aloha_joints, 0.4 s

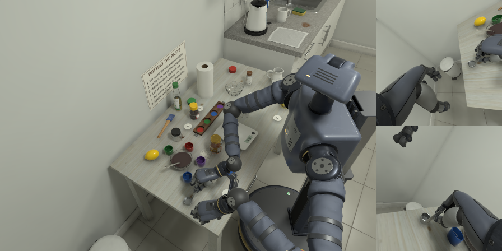R joints 55 13 -96 101 -14 -74 96, 521 104 835, 47 22 -86, 85 16 50, 0, tips 15 39 125, 17 53 126, 6 44 74, -10 40 66, -22 39 60. L joints 65 77 -69 131 54 -67 54, 460 279 950, 0 0 -100, -100 9 0, 66, tips 15 -6 125, 24 -88 126, 7 -87 125, -10 -40 66, -21 -40 59. Torso joints 677. Base. Camera 441 720 1957, 9 -67 -73, -100 -6 -7
[1.127, 1.338, -1.207, 2.293, 0.946, -1.173, 0.950, 0.69, 0.015, -0.006, 0.125, 0.024, -0.088, 0.126, 0.007, -0.087, 0.125, -0.010, -0.040, 0.066, -0.021, -0.040, 0.059, 0.965, 0.219, -1.670, 1.757, -0.247, -1.288, 1.680, 0.00, 0.015, 0.039, 0.125, 0.017, 0.053, 0.126, 0.006, 0.044, 0.074, -0.010, 0.040, 0.066, -0.022, 0.039, 0.060, 0.677, 0.000, 0.000, 0.000]

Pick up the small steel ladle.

[1.127, 1.338, -1.207, 2.293, 0.945, -1.173, 0.951, 0.69, 0.015, -0.006, 0.125, 0.024, -0.088, 0.126, 0.007, -0.087, 0.125, -0.010, -0.040, 0.066, -0.022, -0.040, 0.059, 0.979, 0.229, -1.649, 1.793, -0.223, -1.315, 1.657, 0.00, 0.020, 0.073, 0.107, 0.023, 0.021, 0.107, 0.006, 0.044, 0.071, -0.010, 0.040, 0.062, -0.021, 0.039, 0.057, 0.677, 0.000, 0.000, 0.000]
